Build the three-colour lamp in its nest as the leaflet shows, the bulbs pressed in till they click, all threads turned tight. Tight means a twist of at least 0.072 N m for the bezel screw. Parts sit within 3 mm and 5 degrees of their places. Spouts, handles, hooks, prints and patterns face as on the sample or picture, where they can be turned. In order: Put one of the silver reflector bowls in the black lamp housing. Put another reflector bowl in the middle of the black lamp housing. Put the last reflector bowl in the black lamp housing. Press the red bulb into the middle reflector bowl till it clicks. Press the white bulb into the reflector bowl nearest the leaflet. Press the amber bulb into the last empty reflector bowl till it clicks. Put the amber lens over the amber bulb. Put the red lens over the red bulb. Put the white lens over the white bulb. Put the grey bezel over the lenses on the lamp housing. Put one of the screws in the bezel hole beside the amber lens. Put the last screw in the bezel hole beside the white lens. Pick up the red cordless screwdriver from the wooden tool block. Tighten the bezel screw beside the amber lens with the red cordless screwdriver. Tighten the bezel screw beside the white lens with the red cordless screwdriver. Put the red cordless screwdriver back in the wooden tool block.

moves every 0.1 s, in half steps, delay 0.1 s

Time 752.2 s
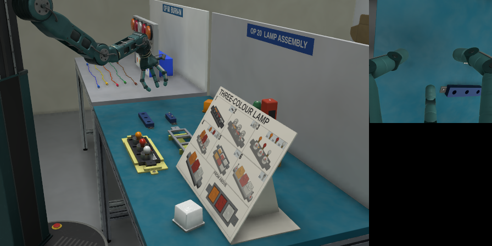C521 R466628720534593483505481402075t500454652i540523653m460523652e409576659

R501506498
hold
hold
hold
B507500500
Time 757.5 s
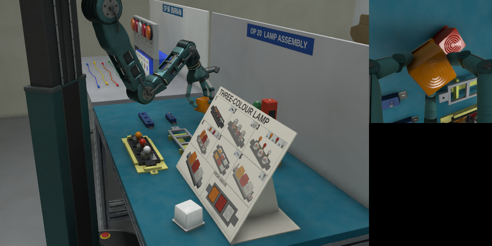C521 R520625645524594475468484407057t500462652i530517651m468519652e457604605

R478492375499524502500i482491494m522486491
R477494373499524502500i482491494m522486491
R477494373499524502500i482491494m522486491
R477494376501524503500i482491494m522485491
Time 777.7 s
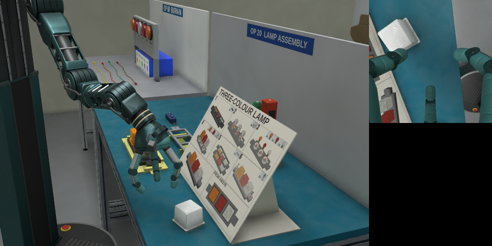C521 R484627479512598483409518538078t500453652i541524652m459524652e421579548

hold
hold
B509500500
B524500500
B538500500
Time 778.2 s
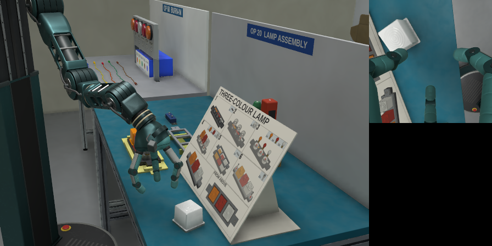C521 R485626479513598483409518538078t500453652i541524652m459524652e425579547

B544500500
B541500500
B530500500
B513500499
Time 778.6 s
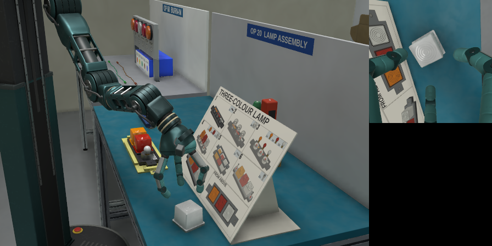C521 R505628473512598484409517538078t500453652i541524652m459524652e442579542

R488490504
hold
hold
hold
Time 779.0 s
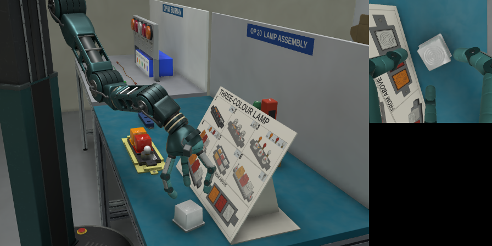C521 R504626473513598483409518538078t500453652i541524652m459524652e442579542

hold
hold
hold
hold
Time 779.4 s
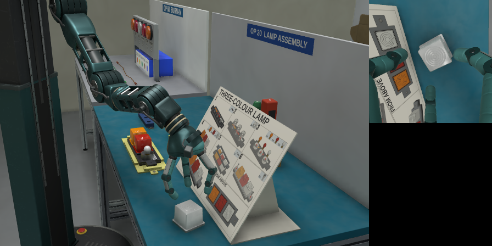C521 R505627473512598483409518538078t500453652i541524652m459524652e442579542

hold
R503526499
R504552498
R501560498
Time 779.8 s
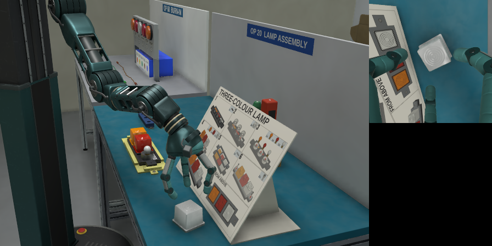C521 R505631473512598484409518538078t500453652i541524652m459524652e442579542

R501552498
R499542497
R501530498
R501516498
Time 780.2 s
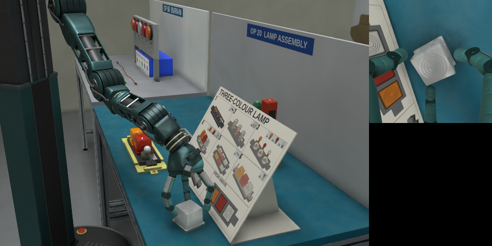C521 R505641472512598483409518538078t500453652i541524652m459524652e443577541

hold
hold
hold
Rt500505500i495497500m505497500
Rt500510500i491495500m509495500
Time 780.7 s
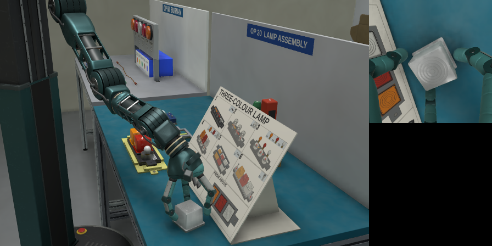C521 R505642472512598483409518538076t500454652i541523652m460523652e443577540

Rt500508499i489494498m510494499
Rt500501500i499500500m501500500
Rt500502500i497498500m503498500
Rt500517496i481489494m519489494
Rt500530490i465480484m535480484
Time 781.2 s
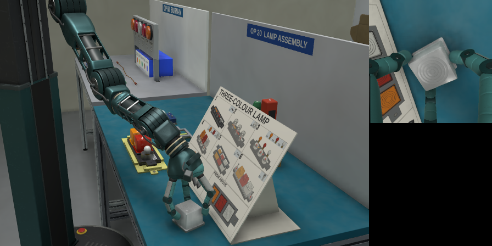C521 R505642472512598483409518538063t500460652i534520652m465520652e443577540

Rt500534486i460477477m540477477
R500490500t500529488i466480481m536479481
R500474500t500524491i471484486m530482486
R500472500t500520493i476486490m526485489
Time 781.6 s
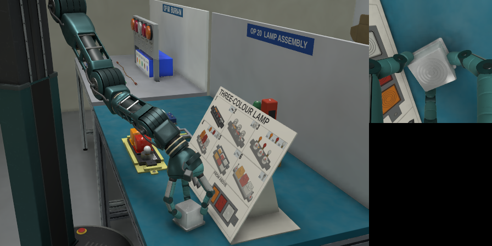C521 R505641472512598483409518538057t500463652i531518652m467519652e442578541

R500484500t500518494i478488491m524486490
Rt500517495i480489492m522487492
R500498500t500516495i481489493m521488492
hold
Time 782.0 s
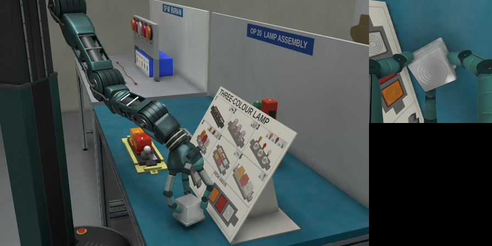C521 R505638472512598483409518538058t500462652i531518652m467519652e442578541

hold
R500496500i481490493
R500488500e500488500
R500474500e500474500
R500462500e500464500
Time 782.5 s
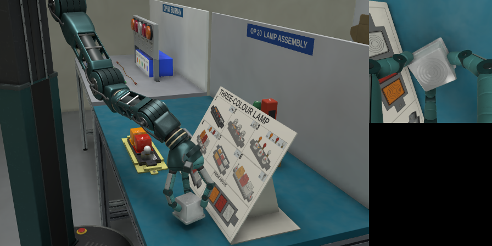C521 R505635472512598483409518538058t500462652i531518652m467519652e442575541

R499452502e499462502
R499450502e499460502
R500452500e500458500
R500460500e500460500
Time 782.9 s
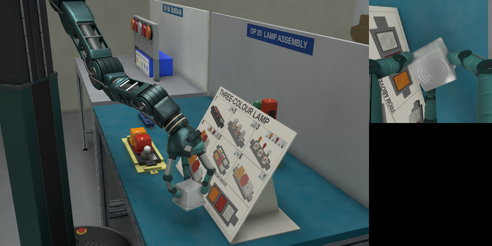C521 R505624472512598483409518538058t500462652i531518652m467519652e442567541

R500462500e500462500
R500464500e500462500
R500462500e500462500
R500462500e500462500
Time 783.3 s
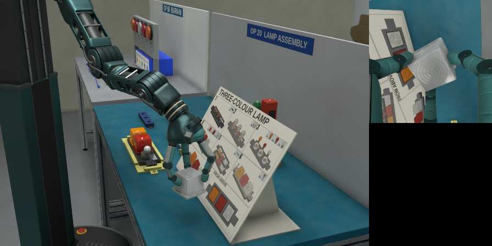C521 R505616472512598483409518538058t500462652i531518652m467519652e442558541

R499462502e500462500
R500460500e500460500
R500460500e500460500
R500460500e500460500
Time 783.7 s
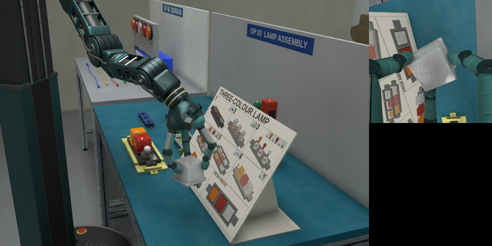C521 R505608472512598483409518538058t500462652i531518652m467519652e442550541

R499460502e500460500
R500466500e500458500
R500478500e501462498
Ri480490493m521487492
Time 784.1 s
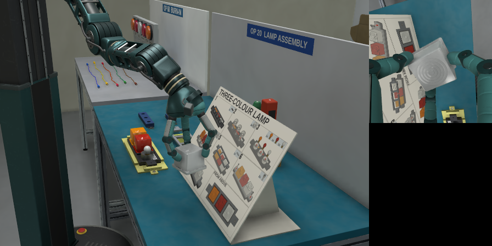C521 R505601472512598483409518538058t500462652i531518652m467519652e442541541

Ri480490493m521487492
Ri480490493m521486492
Ri480490493m521486492
Ri480490493m521486492
R499496504500498500500i480490493m520486492
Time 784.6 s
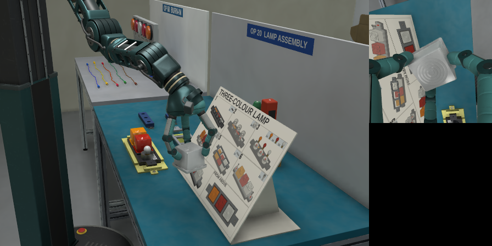C521 R505601472512598483409518538058t500462652i531518652m467519652e442541541

R492494523500492500500i480490493m520486492
R482492545500484500500i480490493m520486492
R470496574500472500500i480490493m520486492
R460500596500464500500i480490493m520486492
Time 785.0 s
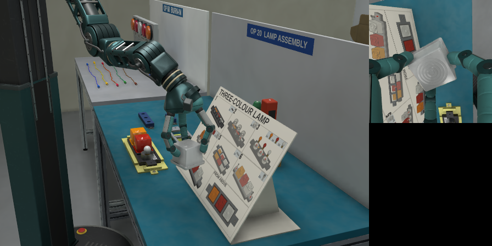C521 R502600479514598484406518530058t500462652i531518652m467519652e437550548

R455506607502460501500i480490493m520486492
R455508610501458503500i480490493m520486492
R455512610501458503500i480490493m520486492
R457514611503458502500i480490493m520486492
